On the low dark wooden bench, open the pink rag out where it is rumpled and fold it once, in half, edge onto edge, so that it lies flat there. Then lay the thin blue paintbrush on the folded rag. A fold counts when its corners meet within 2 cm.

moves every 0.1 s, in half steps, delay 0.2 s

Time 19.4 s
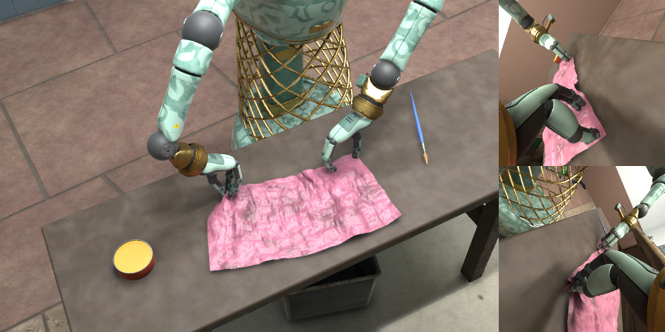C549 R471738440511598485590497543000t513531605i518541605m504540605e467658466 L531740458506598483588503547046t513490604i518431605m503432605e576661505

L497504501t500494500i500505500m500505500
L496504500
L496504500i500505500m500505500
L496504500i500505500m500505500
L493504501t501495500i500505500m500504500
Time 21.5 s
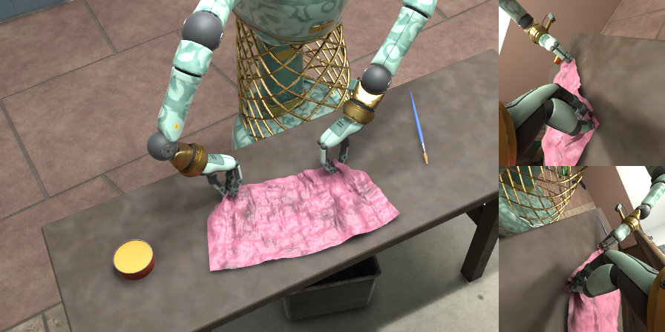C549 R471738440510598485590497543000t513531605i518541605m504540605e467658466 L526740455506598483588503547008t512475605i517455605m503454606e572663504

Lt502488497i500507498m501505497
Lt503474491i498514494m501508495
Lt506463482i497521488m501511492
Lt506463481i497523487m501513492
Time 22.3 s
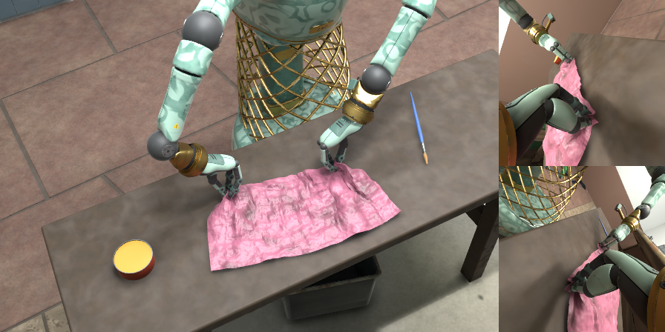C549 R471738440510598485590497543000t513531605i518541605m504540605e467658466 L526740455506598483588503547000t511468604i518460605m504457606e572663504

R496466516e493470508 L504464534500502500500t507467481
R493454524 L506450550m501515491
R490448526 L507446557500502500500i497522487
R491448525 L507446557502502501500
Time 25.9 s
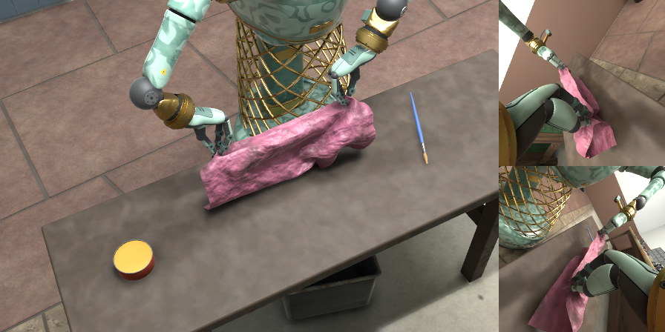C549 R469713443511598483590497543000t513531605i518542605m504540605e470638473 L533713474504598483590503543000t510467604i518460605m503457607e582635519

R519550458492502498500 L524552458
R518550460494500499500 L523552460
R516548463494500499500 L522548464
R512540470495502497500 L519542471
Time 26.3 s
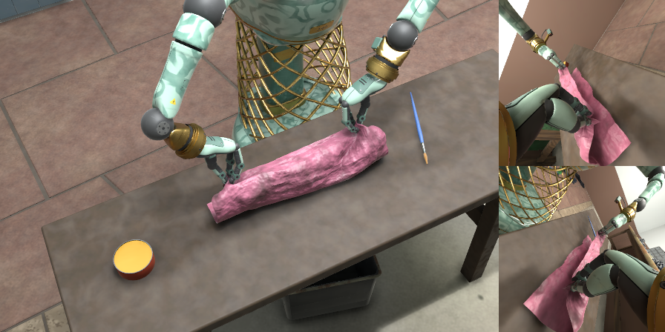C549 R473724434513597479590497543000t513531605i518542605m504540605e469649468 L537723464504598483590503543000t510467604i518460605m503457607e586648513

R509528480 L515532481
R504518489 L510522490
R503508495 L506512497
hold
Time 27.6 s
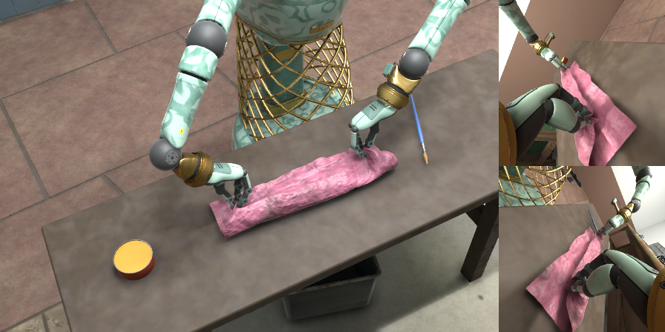C549 R476733429515598484591493541000t513531605i518542605m504540605e468662465 L541733458500598481591507540000t510467604i518460605m503457607e590663511

R488520525500500500500 L493522524
R490518522 L495520520
R491514516 L498516515
R494508510 L499512511
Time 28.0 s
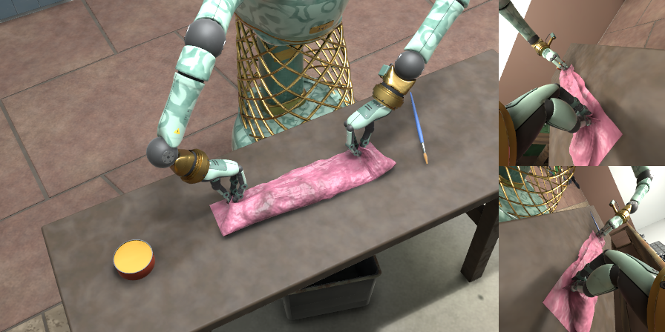C549 R473737435515598486591492540000t513531605i518542605m504540605e467662465 L539737463499598481592508539000t510467604i518460605m503457607e590663511

R496504507 L501508507
hold
hold
hold
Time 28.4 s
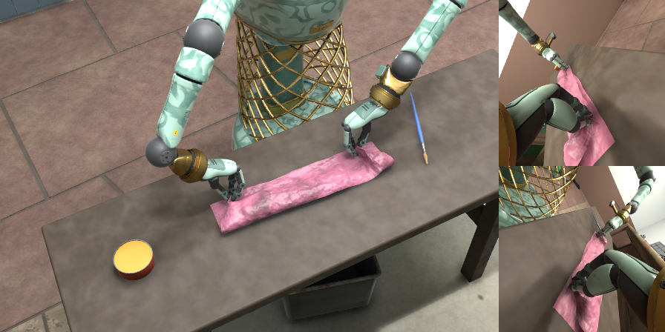C549 R472739437515598486591492540000t513531605i518542605m504540605e467662465 L538739464499598481592508539000t510467604i518460605m503457607e589663511

R498508503 L502510504
R497514505t505536479 L502516504t507468482
R495510504t503528486i498483491m500494496 L504514505t505476488i498514492m501510494
R495508502t501514495i499494497m500500499 L506510506t504489497i499503498m500503497
R491508500t500494499i500512500m500512500 L510510506t502509501i500486501m500488500
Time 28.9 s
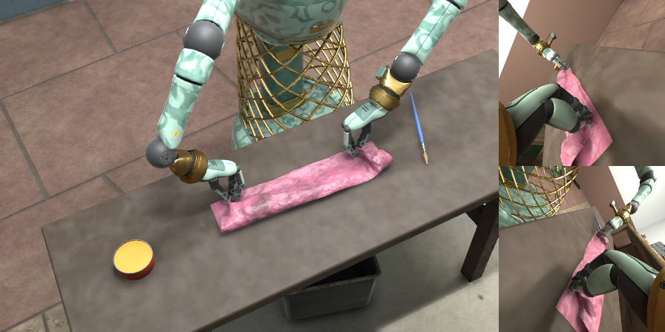C549 R472740437515598486591492540000t513531605i518542605m504540605e467663465 L538740465499598481592509539000t510467604i518460605m503457606e589664511

R486506497t501500500i500504500m501506501 L514510508t502504501i500493500m499496499
R487504495t501490500i500512499m501514500 L516508509t503514501i500486499m500489498
R486502497t500493501i500506499m501508500 L516506512t502508501i500494499m500498499
R483504497t500483500i500513498m502515499 L516504512t502516500i499487498m500490499
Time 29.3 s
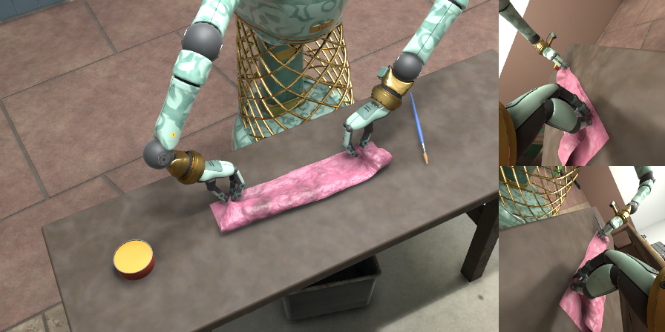C549 R470740437515598487591492540004t513532604i518549606m503548605e466664465 L539740465499598481592508539007t511469604i518451606m503449606e590664511

R486502497t500482500i500512498m501511500 L516504509t502518500i499487499m500491501
R488502498t501481499i500509499m500505500 L514504508t502518500i500491500
R491502500t501485500i500501501 L509504508t501515499i500499501m500497500
R495502502t501495500i500501501m499501500 Lt501512500i500503501
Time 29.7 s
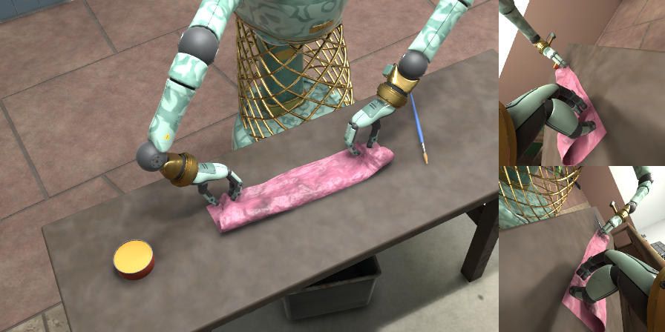C549 R467740436515598487591492540027t512522604i518562604m505562605e464666465 L542740467499598481592508539028t513479604i517437604m503441605e593664513

Rt501512500i500494501m499498500 Lt500503501i500500501m500501500
Rt500500501i500498500m499499500 L503504502t500486499i500505499m500504499
Rt501505501i500496500m500497500 Lt501472495i500513498m501508498
Rt502516496i500488497m500492498 Lt503463488i500520495m501511496
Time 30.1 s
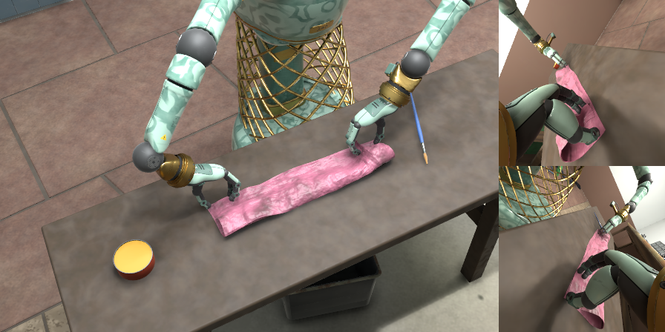C549 R466740435514598486591492540035t512516603i518564605m504563605e463667465 L543740467500598481592508539040t514489604i517435605m503438605e594664514

Rt503523493i499484496m500490497 Lt502475491i500514496m500509497
Rt502515496i499489498m500493499 Lt498518505i500490502m500493502
R501502503t500502500i500497500 Lt497528507i500486503m500489503
Rt499494503i500502502m500499501 Lt497530506i500485503m500489503
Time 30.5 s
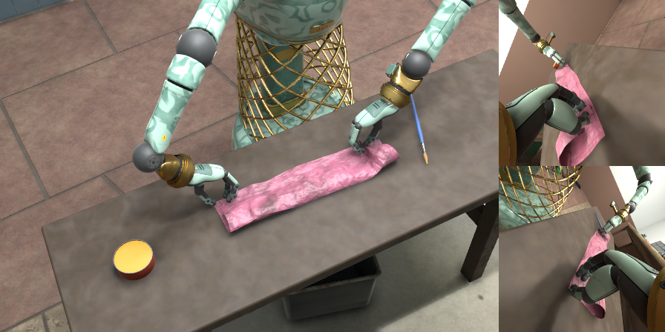C549 R466740435514598486591492540010t514531601i518552603m503556603e463667465 L544741467500598482592508539000t515460598i518449603m504448602e594664514

R502500504t499493503m500499501 Lt499519502i500489501m500496501
Rt499494503i500503502 Lt500513501i500499500
Rt499495502 Lt501511501i500503500m500501500
Rm500499501 Li500505500
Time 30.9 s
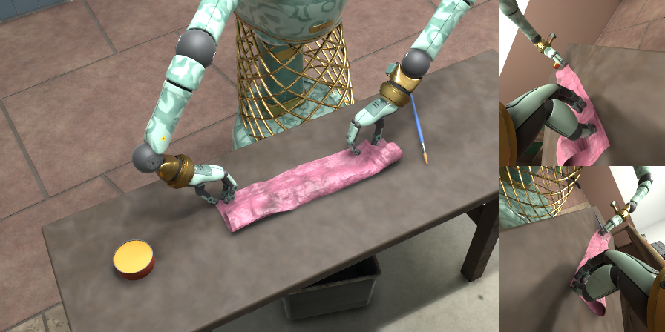C549 R466741436515598486591492540006t514533601i517550604m503552604e463668466 L544740467500598481592508539035t511483604i518433606m504437605e594664514

Rt500497501 Lt502508500
R497480501t500496501i501503501m500502501 L506484506
R492450498t500488501i501511500m500510500 L509454508t503506500
R489434496t500490501 L513438510t501499500
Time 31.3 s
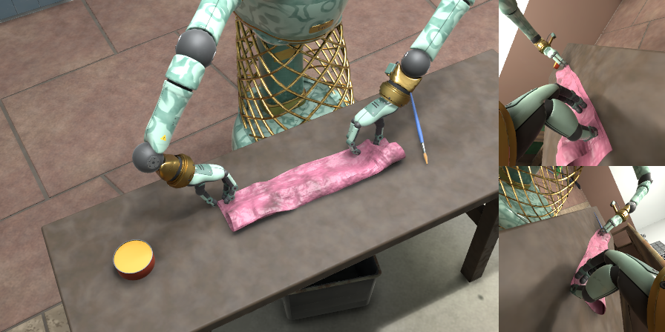C549 R466740436515598486591492540012t513528603i517552605m503552605e463668465 L544740467500598481592508539036t511486605i518437606m504437605e594664514

R483438497i500506500 L516440512t500494500
R487462499 L513462510t499493500
R496486500 L506486506
L501498503
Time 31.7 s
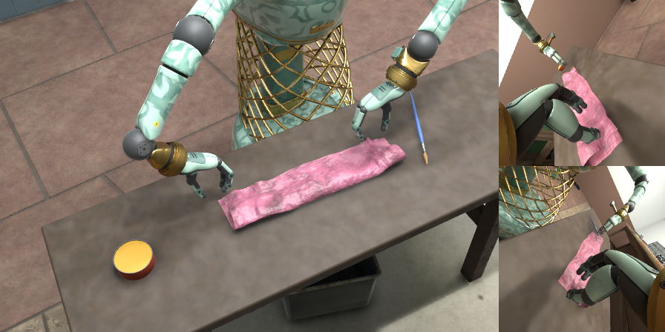C549 R463729434514598486591492540031t513518605i518562605m503561605e462660466 L547729469500598481592508539040t513490605i518437606m504437605e597655518

Lt500498500
hold
hold
hold
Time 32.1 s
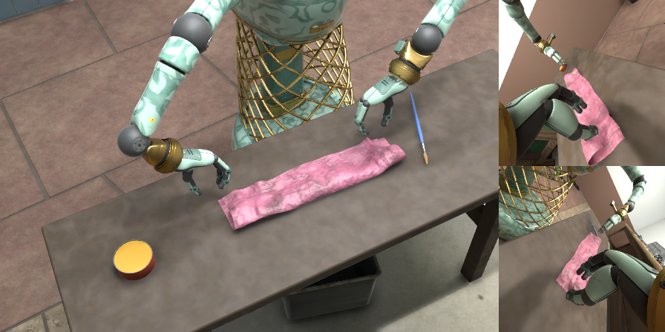C549 R462727434514598486591492540032t513517605i518562605m503562605e462659467 L547727469500598481592508539034t513484605i518437606m504437605e598654519

R502496504
hold
R501496503
R501498503
hold
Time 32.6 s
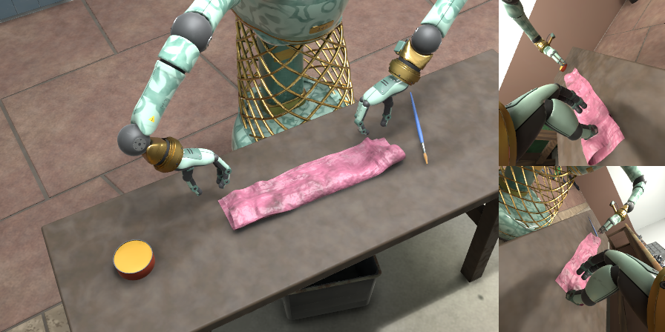C549 R463727434514598486591492540032t513517605i518562605m503562605e462659467 L547727469500598481592508539034t513484605i518437606m504437605e598654519

R504500505t500495500i500505500m500505500 L499502502t500505500i500495500m500495500
R509504508t500493500i500507500m500507500e498500499 L497506501t500506500i500494500m500494500
R521508512500498500500 L494512499497498501500
R538516517 L487520495497496501500
R550522521502498501500 L482528495
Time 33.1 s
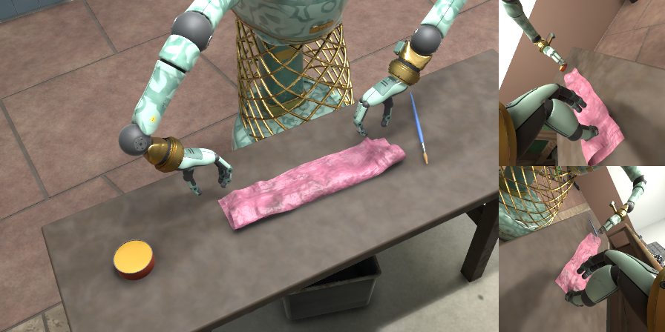C549 R463727434514598486591492540040t513513605i518565605m503565605e462658467 L547728469500598481592508539041t513487605i518434606m504434605e598655519

R554526522502496501500 L484534496500496500500
R550530521 L489534496
R535536515501498498500 L494532499
R519536511501498498500 L497526501499498502500
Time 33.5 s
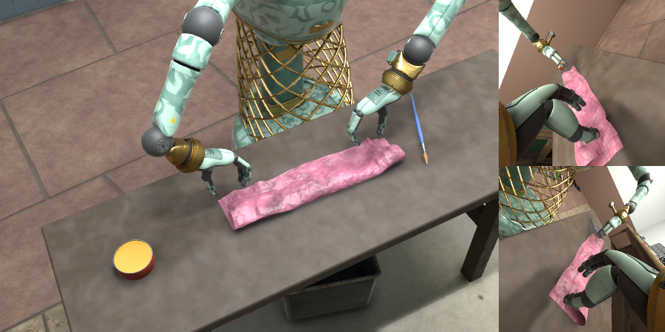C549 R473732438514598488591492542046t513510605i518568605m503568605e468656466 L544733468500598481591508542045t513490605i518431606m504432605e594657515

R508528507 L498518503
R502516504 L499510502
L501504503
hold
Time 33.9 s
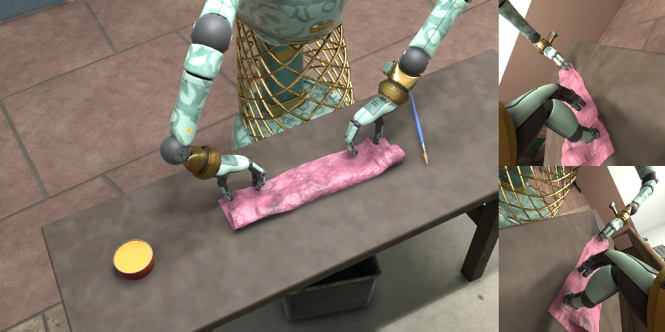C549 R478739440515598488590491543046t513510605i518568605m503568605e471660465 L543739467499598481590509543046t513490605i518431606m504432605e592661513

hold
R500504500 L503502506
R500506500 L507502511
Rt501500500 L513502514t501501500
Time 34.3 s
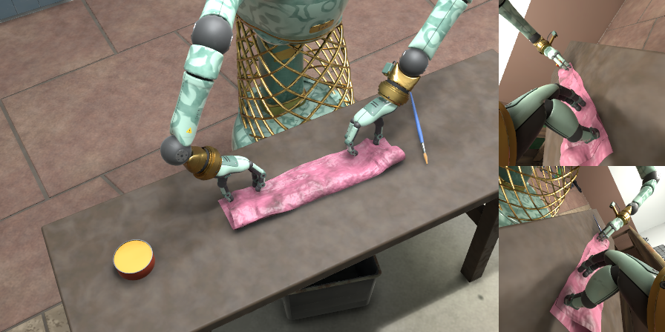C549 R478740440515598488590492543046t512510605i518568605m503568605e471660465 L543740467500598480590509543045t512489605i518431606m504432605e592662513

L516502516t501502500
L515500518
L513500514
Rt501499500 L507502508t501503500
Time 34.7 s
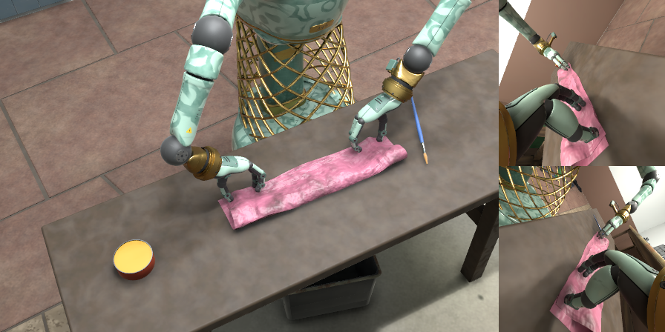C549 R478740440514598488590492543045t512511604i518568605m503568605e471661465 L546740470500598480590509543044t512488604i518431606m504432605e595661514

L502502504t501503500
hold
Lt502504500
hold
R501504503
R501502503 L499504502
R498500503 Lt501504500
R492500502 L501504503
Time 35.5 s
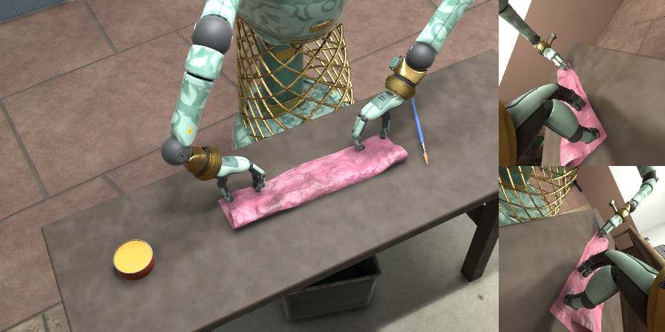C549 R478740440514598488590492543046t513510604i518568605m503568605e471661465 L547740471500598480590509543046t513490604i518431606m504432605e596661516

R485500503
R482500504
R486500504t501497501 L501504503
R492500502
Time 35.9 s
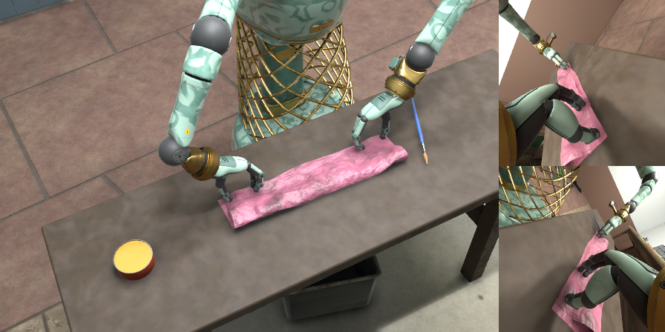C549 R477740440515598488590492543044t512512604i518568605m503568605e470661465 L547740471500598480590509543046t513490604i518431606m504432605e596661516

Rt502496501
hold
Rt502495500
R497492501t502494500 L502496504t501504501
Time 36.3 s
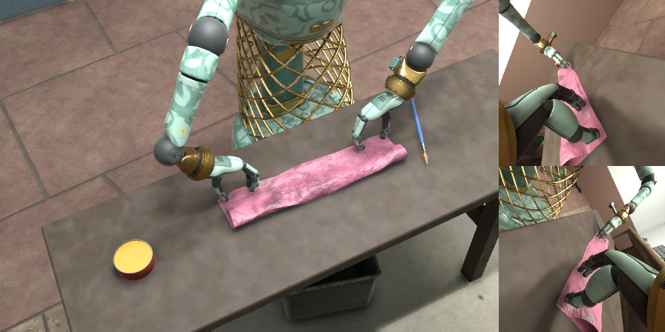C549 R475740440515598488590491543043t512513605i518568605m503568605e469661465 L547740471500598480590509543046t513490604i518431606m504432605e596661516

R493464501 L506468506
R489438499t501497500 L509440508
R486434497t499501500 L515434511t500498500
R486450497t499502500 L515450511t499497500
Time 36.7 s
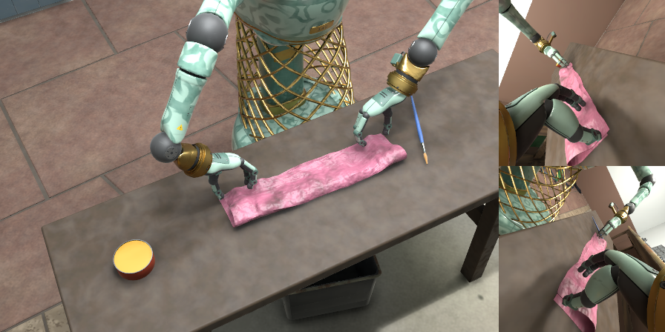C549 R474735439515598488590491543048t514508605i518568605m503568605e469659465 L548735472500598481590509543049t514493605i518431606m504432605e597658517

R492474498 L508474507
L502494504
hold
Rt500501500
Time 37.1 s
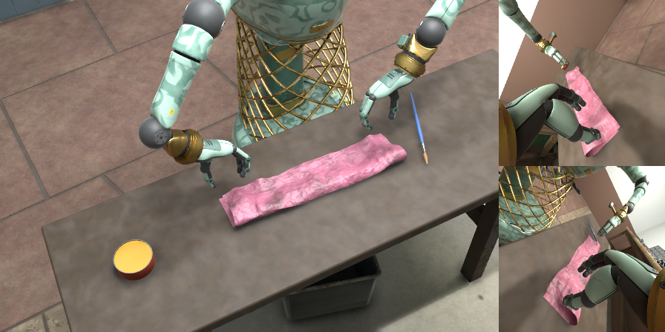C549 R471726438515598488590491543047t513509605i518568605m503568605e468653467 L551726473499598480590509543047t513491605i518431606m504432605e600651522

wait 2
Li500498500m500501499
Lt500505500i499492500m500513494
Lt500513500i497485500m500525481
Lt500518499i496483499m501528466
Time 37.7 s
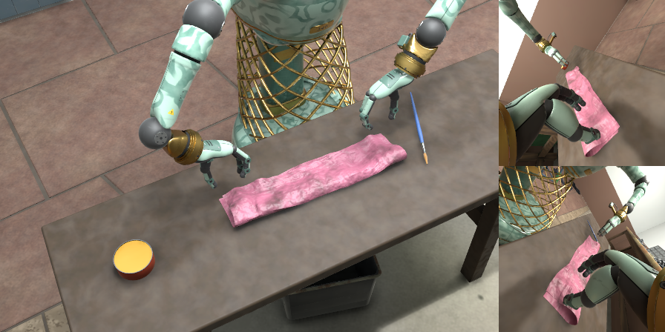C549 R471726438515598488590491543046t513510605i518568605m503568605e468653467 L551727473499598480590509543047t513491605i518430606m504433605e600652522

Lt500515498i496488498m502519465
Lm501508480
Lm500502493
Lm500500496
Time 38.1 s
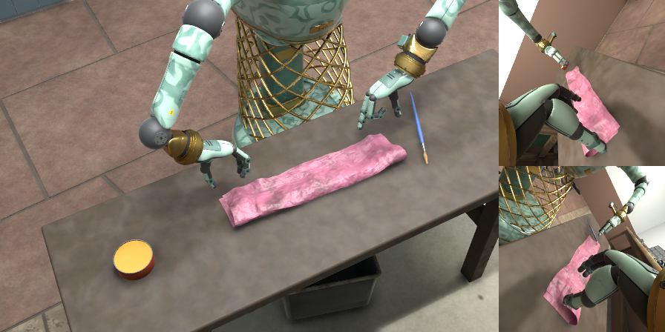C549 R471726438515598488590491543046t513510605i518568605m503568605e468653467 L551727473499598480590509543058t513508604i513413604m505463569e600652522

Lt500499500i500501500
R495492504501502503500 L502500504501502498500t500492501i500508501
R490484506502506504500 L510502506501506498500t500489497i500514492
R480470507506512506500 L523506508505514498500t500486491i500515488
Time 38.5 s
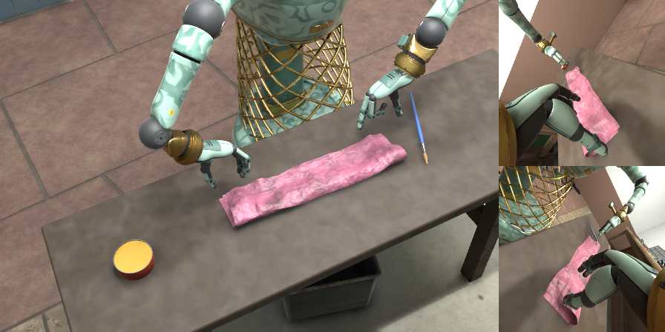C549 R471726438515598488590491543046t513510605i518568605m503568605e468653467 L551727473500598481590509543059t513509604i513413604m505463563e600652522

R467454509510520510500e490472513 L534510513508522498500t500487487i500511487
R462444511511524513500 L542510515509524496500t501489489i501510493
R461442512511524513500 L544508516509524496500t501489494i501510498
R464448511512520511500 L542504515510524499500t500491498i501511500
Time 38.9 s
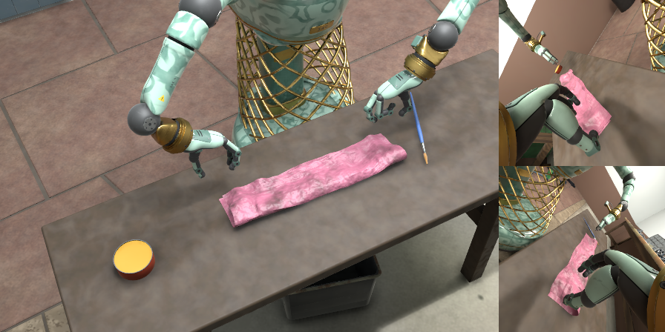C549 R465718440508599492595495532046t513510605i518568605m503568605e467648469 L556728475499599485595505532033t513492595i513431593m505463563e605658525

R467454509509516508500 L542502515510524499500t500495499i500505500
R475466507504510505500 L541506517509522496500i500504500
R483478506 L539514516509522496500i500502500
R493488505 L536518514508522498500t500499500
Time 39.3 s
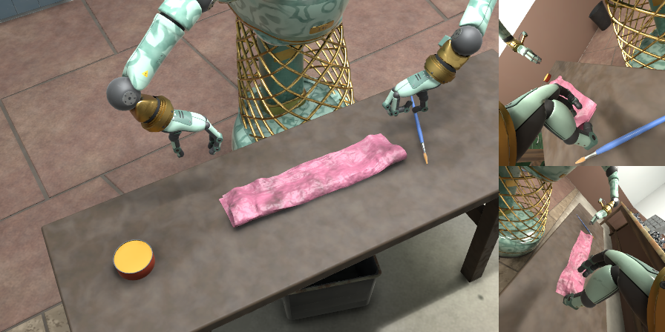C549 R458707442500600499598500518046t513510605i518568605m503568605e466642472 L566729478499600492599502514018t513483591i514441592m505463563e608664528

L531518511508520498500t500496500
R501500503 L520514509505514498500t501496500
L512510507504508498500t501498500i501503499m500500499
L507506504501504498500t500501500i500501500
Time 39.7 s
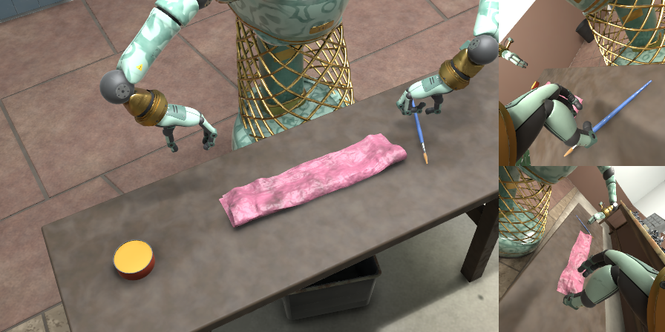C549 R456705442500600499599500517046t513510605i518568605m503568605e465640473 L573733480500600499600500499015t513481591i514443592m505463563e607668527

Lt500499499i500502499
Lt500498500i500499500
Lt500498500i500499500m500500501
hold
L501504503
L501512503
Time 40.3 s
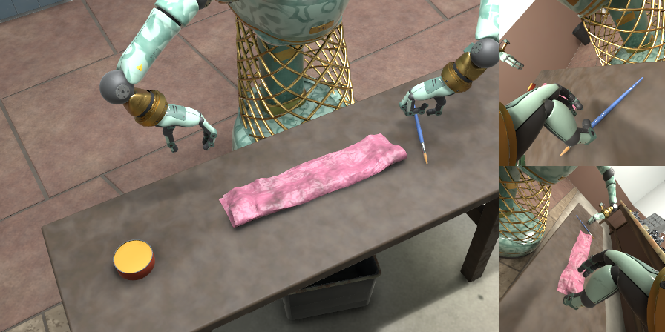C549 R456706442500600499598500517046t513510605i518568605m503568605e465640473 L574734481500600500600500496012t514478590i515444591m505464562e607669526

L502522505
L502528505
L501532503
L501532503
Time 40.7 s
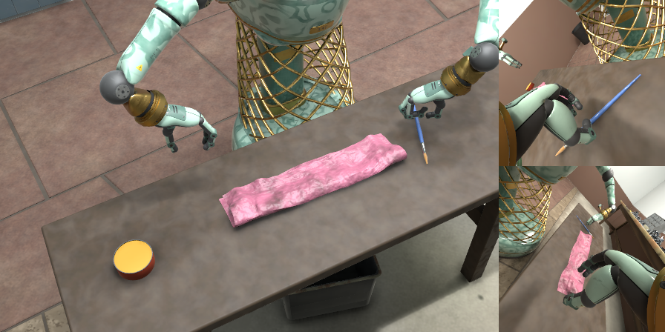C549 R456706442500600499598500517046t513510605i518568605m503568605e465640473 L575737481500600500600500496012t514478590i514443592m505464563e607670526

L501526503500500500500
L501516503
L501508503e497516498
hold
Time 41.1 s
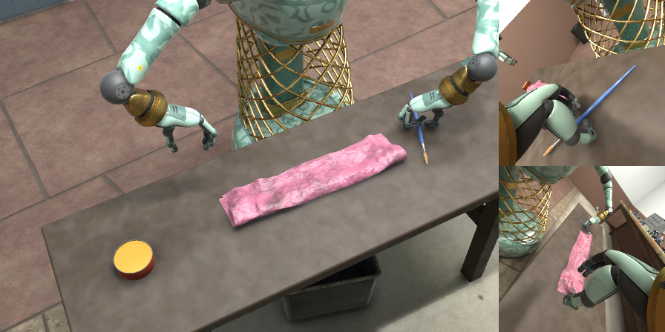C549 R456706442500600499598500517046t513510605i518568605m503568605e465640473 L575744481500600500600500496012t514478590i514443592m505464563e606674525

hold
L499500502
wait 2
L501502503
hold
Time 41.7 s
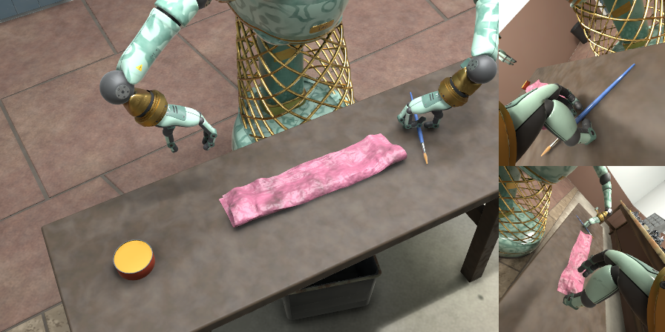C549 R456706442500600499598500517046t513510605i518568605m503568605e465640472 L575744481500600500600500496012t514478590i514443591m505464563e605676525

L501502503
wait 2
Lt500495500i500504501
hold
Li500505500
L501504503i501505500
Li501505500
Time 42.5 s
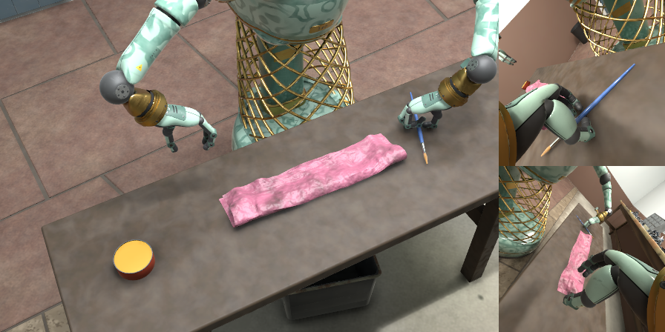C549 R456706442500600499598500517046t513510605i518568605m503568605e465640472 L574744481500600500600500496007t514474591i515446592m505464563e605676525

L501502503t500499500i500504501
Lt500498500i500504501
Lt500497500i500504500
Lt501496500i501505500
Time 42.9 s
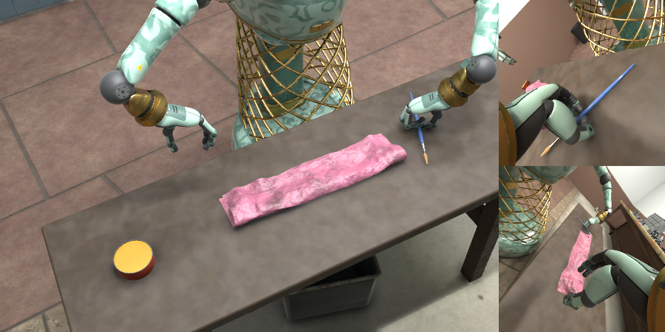C549 R456706442500600499598500517046t513510605i518568605m503568605e465640472 L574744481500600500600500496003t514473590i515451591m505464563e605676525

Lt500498500i500503500
Lt500499499i500501499m500500499
Lt501497498i501502498m500500497
hold
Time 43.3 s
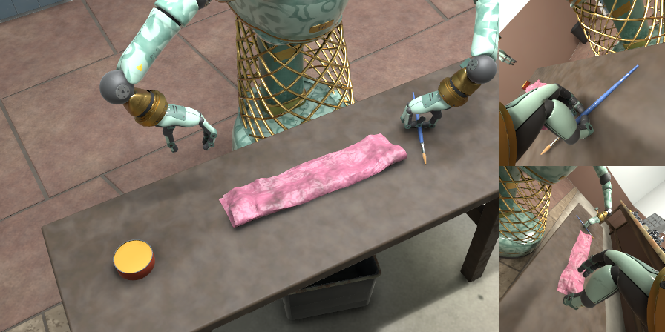C549 R456706442500600499598500517046t513510605i518568605m503568605e465640472 L574744481500600500600500496000t514471591i516454592m505464563e605676525

Lt501496499i501504499m500500497
Lm500500497
L501500503
hold
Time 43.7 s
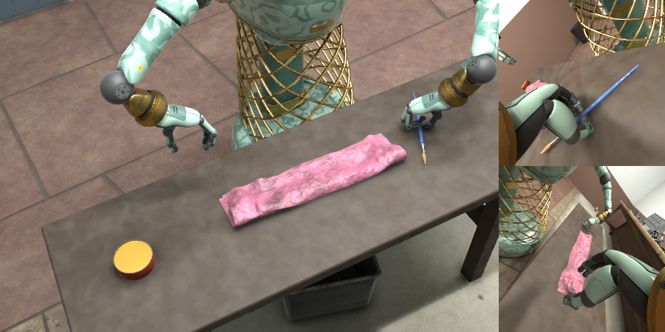C549 R456706442500600499598500517046t513510605i518568605m503568605e465640472 L575745481500600500600500496000t515470590i516454591m505463559e605676525

L499498502t500497498m500500497
L499494502
L501490503
L501486503
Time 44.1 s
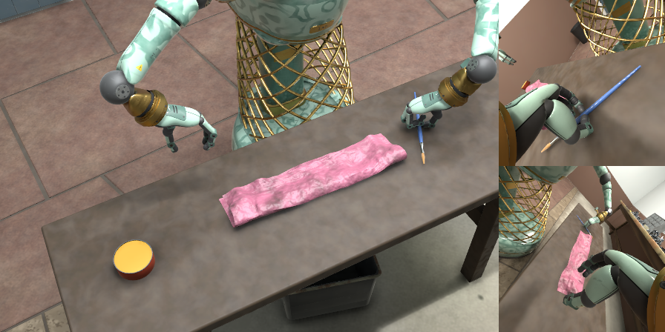C549 R456706442500600499598500517046t513510605i518568605m503568605e465640472 L575744481500600500600500496000t515470590i516454592m505463556e605675525

L499482502
L499476502
L501474503
L501472503
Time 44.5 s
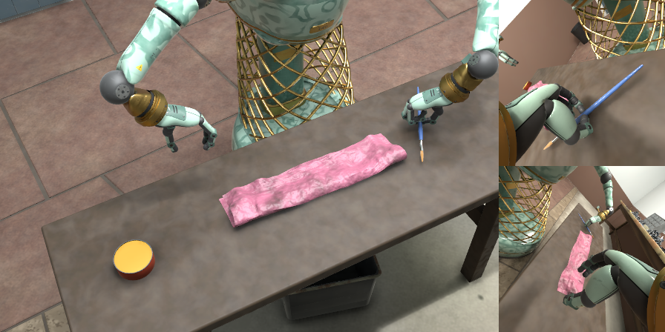C549 R456706442500600499598500517046t513510605i518568605m503568605e465640472 L575741481500600500600500497000t514470590i516455592m505463555e606674525

L499474502
L499480502
L501486503
hold
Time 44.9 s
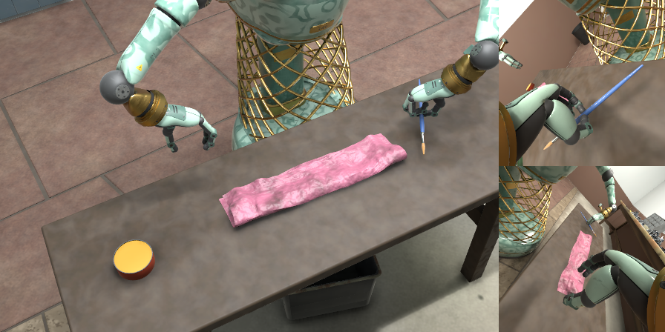C549 R456706442500600499598500517046t513510605i518568605m503568605e465640472 L574735481500600500600500496000t514470590i516455592m505463555e607670526

hold
hold
hold
Re499504497 Le491486488
Le484470479
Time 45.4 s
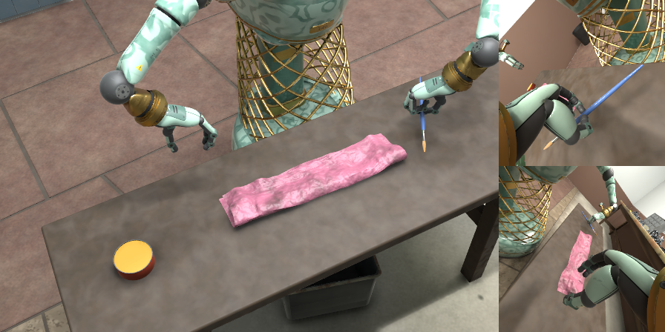C549 R456706442500600499598500517046t513510605i518568605m503568605e465640472 L575734481500600500600500496000t514470590i516455592m505463555e607669527

L499498502500500500500e481466477
Le480470479
Le477470480
Le473472475
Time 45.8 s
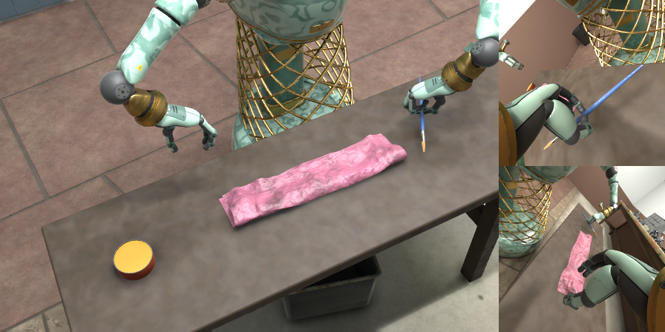C549 R456706442500600499598500517046t513510605i518568605m503568605e465640472 L574734481500600500600500496000t514470590i516455592m505463555e605663524

Lt501496499i500504498m500499499e472476477
Le470480476
Le469482478
L497500501500496500500e470484480
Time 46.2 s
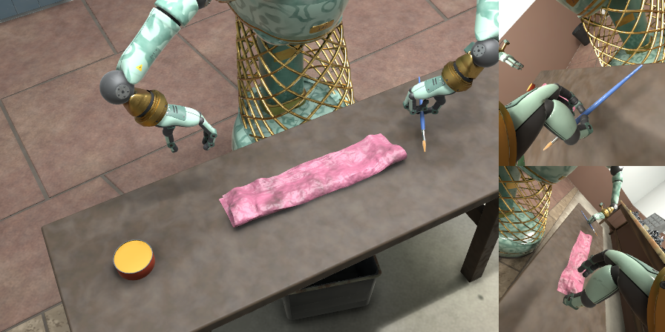C549 R456706442500600499598500517046t513510605i518568605m503568605e465640473 L574734481500600500600500496000t514470590i516455592m505463554e600657520

L490498497500488500500e480490486
L478496490500476500500
L461494480500458500500
L449492473500444500500
